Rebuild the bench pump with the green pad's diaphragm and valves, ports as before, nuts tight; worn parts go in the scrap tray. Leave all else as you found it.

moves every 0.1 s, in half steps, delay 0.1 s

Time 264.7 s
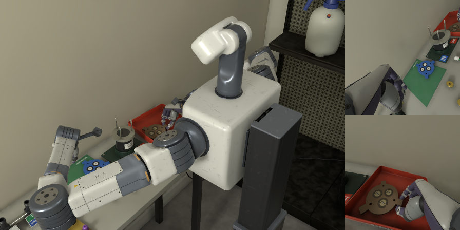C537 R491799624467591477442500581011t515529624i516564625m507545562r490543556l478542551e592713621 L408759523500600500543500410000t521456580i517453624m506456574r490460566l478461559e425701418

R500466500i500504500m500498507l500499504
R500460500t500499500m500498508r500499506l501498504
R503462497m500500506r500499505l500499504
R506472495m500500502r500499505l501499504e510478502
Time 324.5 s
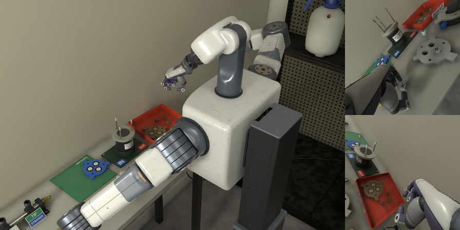C537 R501759634500600500403500525015t517526606i517568608m506544574r490540566l479539559e603686622 L460803528500600500550500414017t517475606i517431608m506456574r490460566l479461560e433736434

hold
Lt501495500i501505500
hold
Li500505500
Lt500498500i500505500
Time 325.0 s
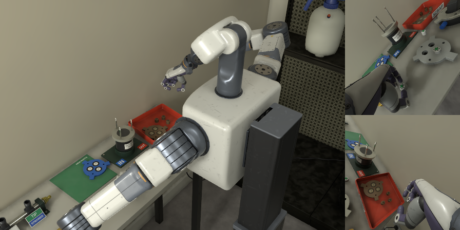C537 R501759634500600500403500525015t517526606i517568608m506544574r490540566l479539559e603686622 L460803528500600500551500414011t518471607i518435608m506456574r490460566l479461560e433736434

Li501505500
Lt500498500i501505500
Lt500501500i500501500
Lt501494496i501506496m500500498r500500499l500500499
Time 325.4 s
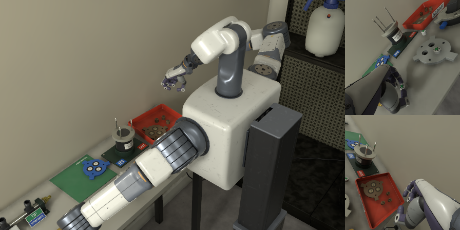C537 R501759634500600500403500525015t517526606i517568608m506544574r490540566l479539559e603686622 L460803528500600500551500414007t518470607i518439608m506456574r490460566l479461560e433736434

Lt501486493i502513492m500500497r500500497l500500497
Lt502481490i504517489m500500497l501500497
Lm500500497r500500497
Lt502481490i504519489m500500497r500500497l501499497
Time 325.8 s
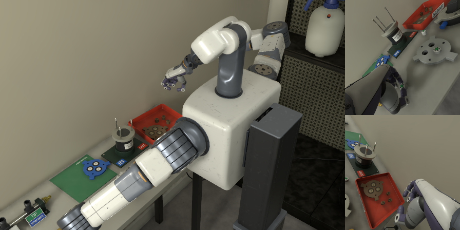C537 R501759634500600500403500525015t517526606i517568608m506544574r490540566l479539559e603686622 L460803528500600500551500414005t518468606i518440608m507456571r490460563l479461557e433736434

Lm500500497
Li504519488m500500497r500500497l500500498
Lm500500497r500500497l500500498
L500492500
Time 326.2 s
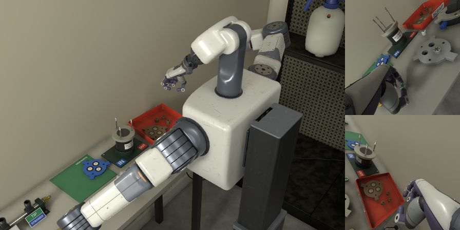C537 R501759634500600500403500525015t517526606i517568608m506544574r490540566l479539559e603686622 L460803528500600500551500414005t518468606i518440608m507456567r491460560l479461554e433736434

L500478500m500500497r499499498l500499498
L505466506
L514460520
L524460537500498500500m500499498r500499499l500499499e493510548
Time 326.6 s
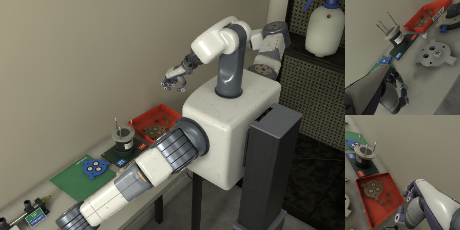C537 R501759634500600500403500525015t517526606i517568608m506544574r490540566l479539559e603686622 L461798528500600500551500414005t518468607i518440608m507456564r490459557l479460552e432735434

L537468556e498524572
L547478571e510536589
L550486578500498500500r500498499e520538598
L548494572e525532591
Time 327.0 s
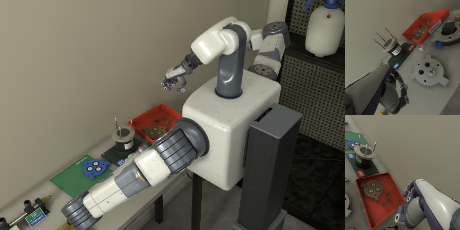C537 R501759634500600500403500525015t517526606i517568608m506544574r490540566l479539559e603686622 L469792541500600500551500414006t518468607i518440608m507455562r490458556l478459551e433740448

L545506562500498500500e529530578
L533520545500498500500e527524553
L516530525
L505532509
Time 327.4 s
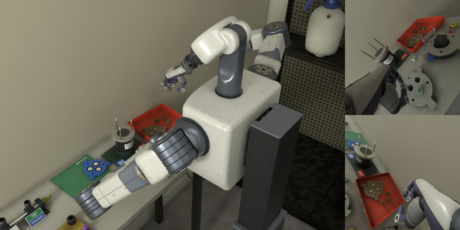C537 R501759635500600500403500525015t517526606i517568608m506544574r490540566l479539559e603686622 L477794553500600500553500415006t518468607i518440608m507455562r490457556l478459551e438746465

L501530502
L500520500
hold
hold
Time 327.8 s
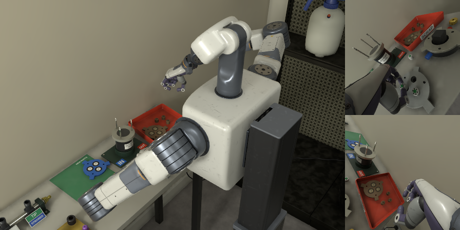C537 R501759634500600500403500525015t517526606i517568608m506544574r490540566l479539559e603686622 L477799554500600500553500415006t518468607i518440608m507455562r490457556l478459551e440748465

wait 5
L500502497
L500504497
L499506498
L500508500
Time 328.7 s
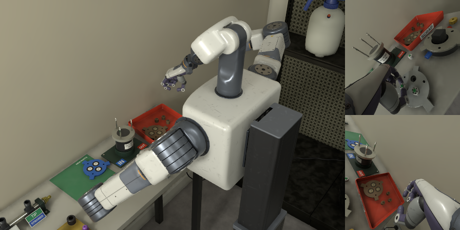C537 R501759634500600500403500525015t517526606i517568608m506544574r490540566l479539559e603686622 L477800553500600500553500415006t518468607i518440608m507455562r490457556l478459551e440748465

L500510500
L500512500497500503500
L500514500497500505500
L500516500497500505500
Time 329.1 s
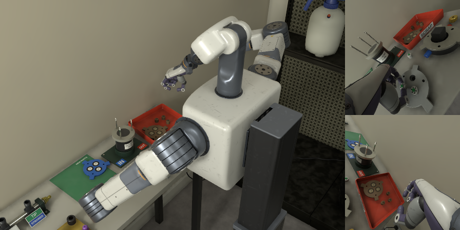C537 R501759634500600500403500525015t517526606i517568608m506544574r490540566l479539559e603686622 L477802553499600500553500415006t518468606i518440608m507455562r490457556l478459551e441749465

L500518500495500507500
L499524498494500508500
L499528498495500507500
L500526497495498504500
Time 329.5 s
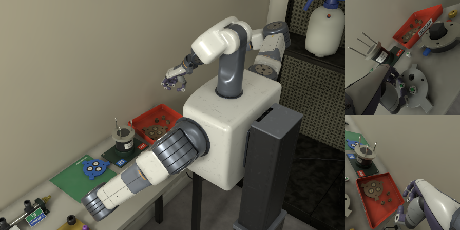C537 R501758634500600500403500525015t517526606i517568608m506544574r490540566l479539559e603686622 L477803554494600498553501415006t518468606i518440607m507455562r490457556l478459551e442750467

L499524496
L498516494496500495500
L498510494499500493500
L498504494501500492500e491494489
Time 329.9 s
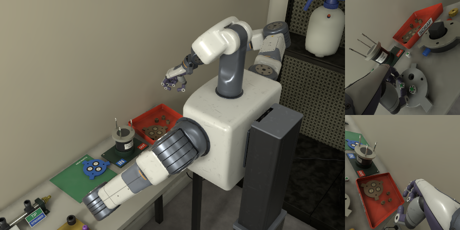C537 R501759634500600500403500525015t517526606i517568608m506544574r490540566l479539559e603686622 L477803554494600498553501415006t518468606i518439607m507455562r490457556l478459551e443750467

L499500496502500493500
L497498497
hold
Lt501485492i503516491l500499500
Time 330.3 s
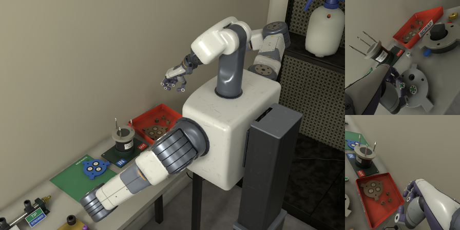C537 R501759634500600500403500525015t517526606i517568608m506544574r490540566l479539559e603686622 L477803553498600499553500415006t518468606i518440608m507455562r490457556l478459551e441749465

Lt500489494i502512494m500500499r499499499l500499499
Lt500494497i501508497r500500499
Lt500498499i501503499m500499500l500501500
L501498502t500501500i500499500m500500501r500500501
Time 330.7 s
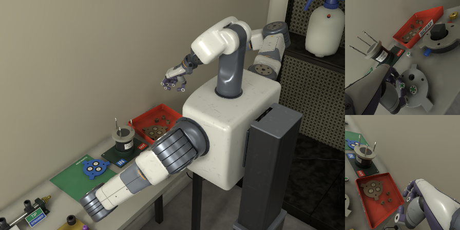C537 R501759634500600500403500525015t517526606i517568608m506544574r490540566l479539559e603686622 L477802553498600499553500415006t518468607i518440608m507455562r490456555l478458550e441749465

Lt500504500i500497499r500500501
L500496500t500506501i500495500
L500486500t499508500i499492499m500501505r500502504l501502502
L500472500t499504500i499494500m500502507r500501504l501501505
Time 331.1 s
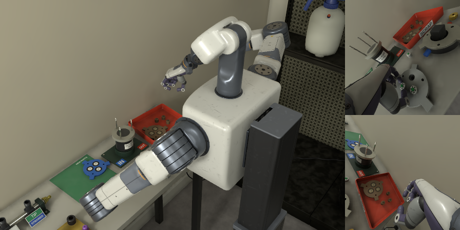C537 R501759634500600500403500525015t517526606i517568608m506544574r490540566l479539559e603686622 L477802553498600499553500415011t518472607i518436608m507455563r490457556l478459551e441749465

L498462501t499501499i499497500m500502507r500502507l501501504
L500460506500496500500m500500506
L501462520500488500500m500500505r500500503l500500503e503496534
L503464537500480500500r500500502l500500503
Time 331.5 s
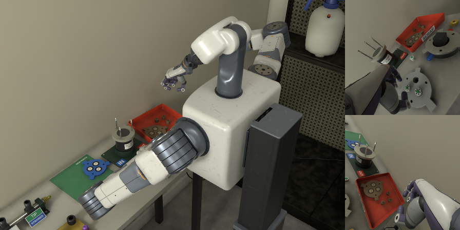C537 R501759634500600500403500525015t517526606i517568608m506544574r490540566l479539559e603686622 L477795554498600499554500416017t517476607i517431608m507457571r490459563l479460555e440748467

L503476550499472498500r500500502
L504490557500466500500l500500502
L505496561500464500500r500501501
L505498561502464499500
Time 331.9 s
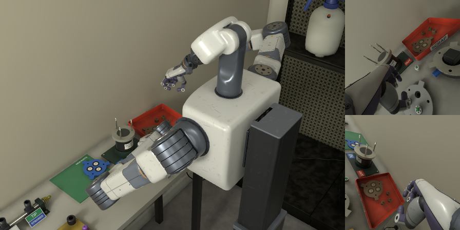C537 R501759634500600500403500525015t517526606i517568608m506544574r490540566l479539559e603686622 L478789564499600499569500428017t517476606i517431608m507457574r490459565l478460558e446750479

L504498560502466499500
L504502557503468500500e545498562
L503512550501470502500
L502526540501476502500
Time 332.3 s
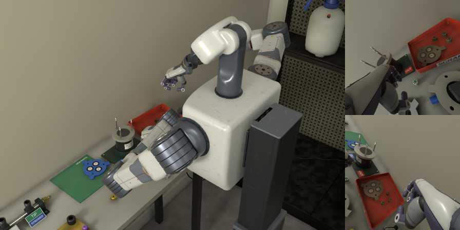C537 R501759634500600500403500525015t517526606i517568608m506544574r490540566l479539559e603686622 L479789577500600500585500448017t517476606i517431608m507457574r490460566l478460559e456751493

L502532524500486500500
L501528507
L500516500
hold
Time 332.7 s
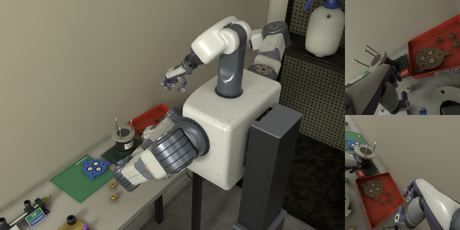C537 R501759635500600500403500525015t517526606i517568608m506544574r490540566l479539559e603686622 L479795582500600499591500458017t517476606i517431608m507457574r490460566l478460559e462752498

L500500500
hold
hold
hold
hold
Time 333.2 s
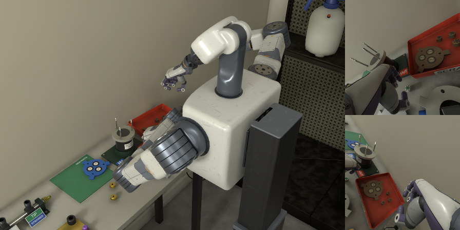C537 R501759634500600500403500525015t517526606i517568608m506544574r490540566l479539559e603686622 L479796582500600500591500458017t517476606i517431608m507457574r490460566l478460559e462752498

hold
L500516503
L500532503e494496502
L500536500e488490505
L497530500e491494502
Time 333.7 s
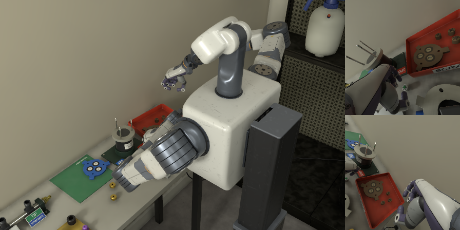C537 R501759634500600500403500525015t517526606i517568608m506544574r490540566l479539559e603686622 L479800582500600499591500458017t517476606i517431608m507457574r490460566l478460559e462752498

L500518500e500498500
hold
hold
hold
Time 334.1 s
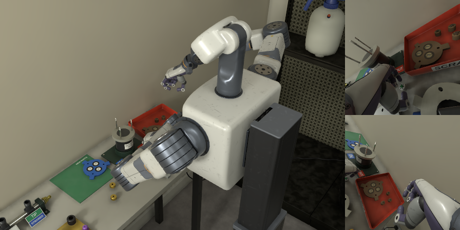C537 R501759634500600500403500525015t517526606i517568608m506544574r490540566l479539559e603686622 L479803582500600500591500458017t517476606i517431608m507457574r490460566l478460559e462751499

Lt501495500i501505500
hold
Li501505500
Lt500498500i500505500
Li500505500
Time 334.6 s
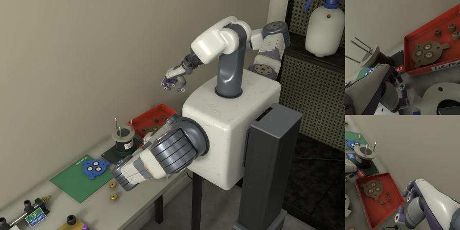C537 R501759634500600500403500525015t517526606i517568608m506544574r490540566l479539559e603686622 L479803582500600500591500458010t518471606i518436608m507457574r490460566l478460559e462751499

Lt500498500i501505500
Lt500499500i500501500
Lt500494497i501506496m500500499r500500499l501500499
Lt501487493i502513492m500500497r500500497l501500498
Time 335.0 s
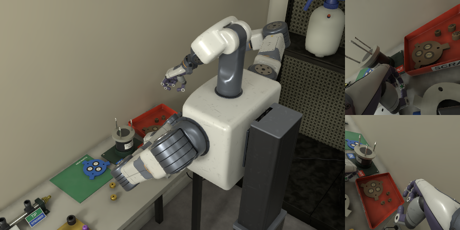C537 R501759634500600500403500525015t517526606i517568608m506544574r490540566l479539559e603686622 L479803582500600500591500458007t518470607i518440608m507457574r490460566l478460559e462751499

Lt502482490i504518489l501500497
Lm500500497r500500497
Lt502481490i504520488m500500497r500500497l500500498
Lm500500497r500500497l500500498
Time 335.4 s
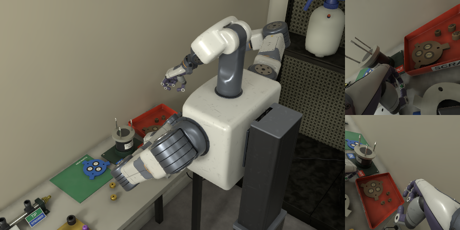C537 R501759634500600500403500525015t517526606i517568608m506544574r490540566l479539559e603686622 L479803582500600500591500458005t518468606i518440608m507457571r490460563l479460556e462751499

Lm500500497r500500497l500499498
hold
L500498500t502481489m500500497r500499497l500499498
L500486500
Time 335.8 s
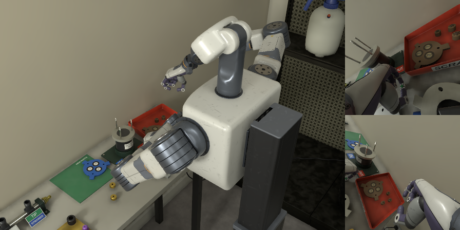C537 R501759634500600500403500525015t517526606i517568608m506544574r490540566l479539559e603686622 L479803582500600500591500458005t518468607i519440609m507457567r490460559l479460554e462751499

L500470497m500500497l500499498
L503460485m500499498r499499499
L506456466
L510462444500502500500
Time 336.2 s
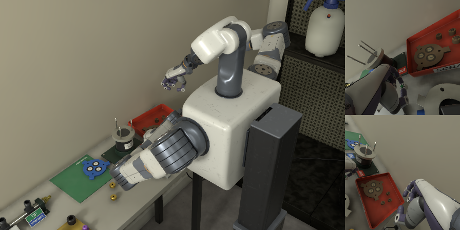C537 R501759634500600500403500525015t517526606i517568608m506544574r490540566l479539559e603686622 L479798581500600500591500458005t518468607i519440609m507456564r490459557l478458552e460750498

L515474425i504520486m500499499r500498499l500500499e472510455
L516492420500502500500e476512450
L514506427500502500500e483514452
L510522453
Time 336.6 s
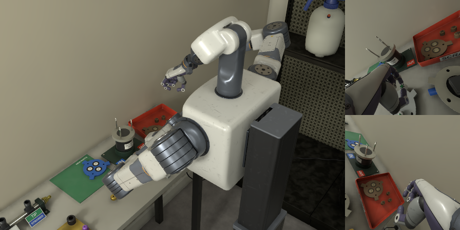C537 R501759634500600500403500525015t517526606i517568608m506544574r490540566l479539559e603686622 L482792567500600500590500457006t518468607i518440609m507455563r490457556l478458551e455752489

L505534475
L502532493
L502526499
L502516499
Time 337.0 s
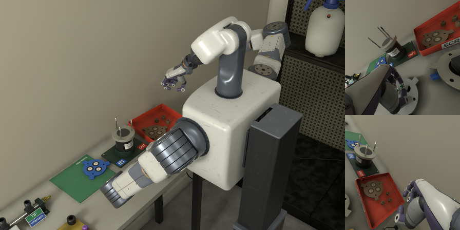C537 R501759634500600500403500525015t517526606i517568608m506544574r490540566l479539559e603686622 L483797560500600500590500457006t518468607i518440609m507455563r490457556l478458551e454755483

L500506500
hold
hold
hold
hold
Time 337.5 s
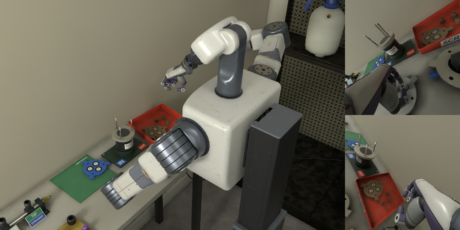C537 R501759634500600500403500525015t517526606i517568608m506544574r490540566l479539559e603686622 L484799560500600500590500457006t518468607i518440609m507455563r490457556l478458551e455755483

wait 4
L498502501
L497504500
L499506498
L500508500
L500510500
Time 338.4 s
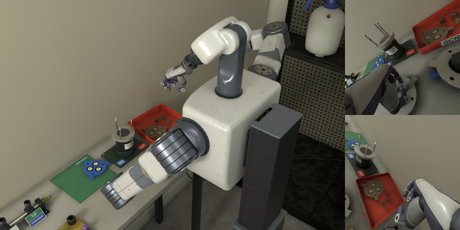C537 R501759634500600500403500525015t517526606i517568608m506544574r490540566l479539559e603686622 L483800560500600500590500457006t518468607i518440609m507455563r490457556l478458551e455755483

L500512500498502501500
L500514500494502502500
L500516500493500504500
L500520500493500504500
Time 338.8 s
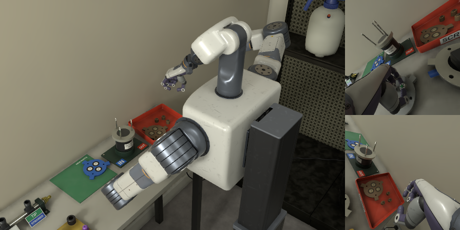C537 R501759634500600500403500525015t517526606i517568608m506544574r490540566l479539559e603686622 L483802560499600499590500456006t518468607i518440609m507455563r490457556l478458551e456756483

L499524498491500502500
L499526498491500502500
L500526497
Li504520489
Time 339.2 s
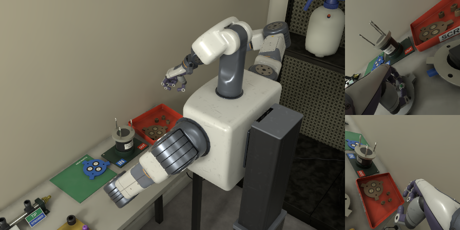C537 R501758634500600500403500525015t517526606i517568608m506544574r490540566l479539559e603686622 L483803560496600495590501456006t518468606i518440607m507455563r490457556l478458551e457756485

L499518498499500498500e497500497
L499510498502500496500e494498492
L499504498503500495500e492500488
L499500498503500495500
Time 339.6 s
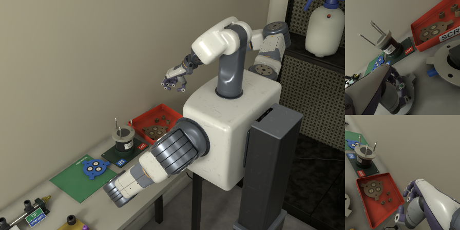C537 R501759634500600500403500525015t517526606i517568608m506544574r490540566l479539559e603686622 L483803560497600496590501456006t518468606i518440608m507455563r490457556l478458551e456755485

hold
hold
L500502497500500500500
hold
